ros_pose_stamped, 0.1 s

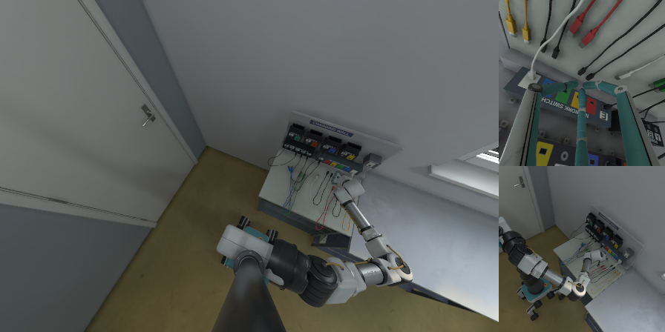R 670 -355 852, 58 8 -81, -2 100 8, 8, tips 0 -15 199, 7 4 199, -7 4 199. Base. Camera 36 14 1943, 38 18 -91, 41 -91 -1
pose: {position: {x: 0.6700, y: -0.3554, z: 0.8520}, orientation: {x: 0.000, y: 0.952, z: 0.042, w: 0.304}}
gripper: {position: 0.0077}
thumb: {thumb_x: 0.0000, thumb_y: -0.0146, thumb_z: 0.1995}
index: {index_x: 0.0069, index_y: 0.0042, index_z: 0.1995}
middle: {middle_x: -0.0070, middle_y: 0.0041, middle_z: 0.1994}
base: {forward: 0.0000, left: 0.0000, turn_left: 0.000}

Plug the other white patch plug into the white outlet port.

pose: {position: {x: 0.6442, y: -0.2943, z: 0.8425}, orientation: {x: 0.015, y: 0.953, z: 0.017, w: 0.303}}
gripper: {position: 0.0049}
thumb: {thumb_x: 0.0000, thumb_y: -0.0096, thumb_z: 0.1995}
index: {index_x: 0.0069, index_y: 0.0044, index_z: 0.1994}
middle: {middle_x: -0.0071, middle_y: 0.0042, middle_z: 0.1994}
base: {forward: -0.0001, left: -0.0001, turn_left: 0.000}
